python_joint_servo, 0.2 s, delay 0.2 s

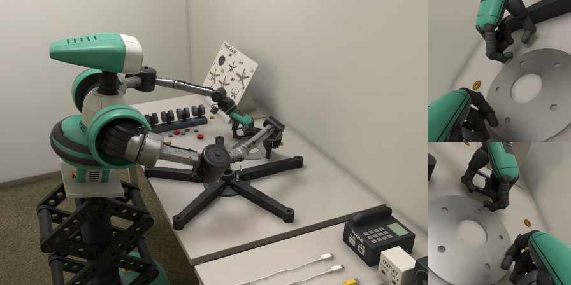R joints 79 19 -60 58 85 -60 -40, 671 -28 13, 4 9 -100, 42 90 10, 17, tips 17 24 107, 17 70 108, 6 44 75, -10 40 67, -19 34 62. L joints 91 45 -89 84 87 -40 -8, 644 132 6, 6 -5 -100, -71 70 -8, 17, tips 17 -25 107, 17 -69 107, 6 -44 74, -10 -40 66, -19 -33 62. Torso joints 165. Base. Camera -110 -1543 954, 31 83 -46, 93 -36 -3
right.servo_j([1.372, 0.339, -1.052, 1.012, 1.491, -1.041, -0.699])
right.gripper.move(0.017)
right.move_thumb(0.017, 0.024, 0.107)
right.move_index(0.017, 0.070, 0.108)
right.move_middle(0.006, 0.044, 0.075)
right.move_ring(-0.010, 0.040, 0.067)
right.move_little(-0.019, 0.034, 0.062)
left.servo_j([1.587, 0.788, -1.557, 1.459, 1.526, -0.691, -0.144])
left.gripper.move(0.017)
left.move_thumb(0.017, -0.025, 0.107)
left.move_index(0.017, -0.069, 0.107)
left.move_middle(0.006, -0.044, 0.074)
left.move_ring(-0.010, -0.040, 0.066)
left.move_little(-0.019, -0.033, 0.062)
torso.move(0.165)
base.move(0.000, 0.000, 0.000)

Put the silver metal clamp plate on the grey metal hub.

right.servo_j([1.348, 0.317, -1.052, 0.968, 1.490, -1.017, -0.744])
right.move_index(0.017, 0.069, 0.108)
right.move_middle(0.006, 0.044, 0.074)
left.servo_j([1.575, 0.769, -1.590, 1.430, 1.533, -0.648, -0.158])
left.move_thumb(0.018, -0.024, 0.106)
left.move_index(0.017, -0.069, 0.108)
left.move_ring(-0.009, -0.040, 0.066)
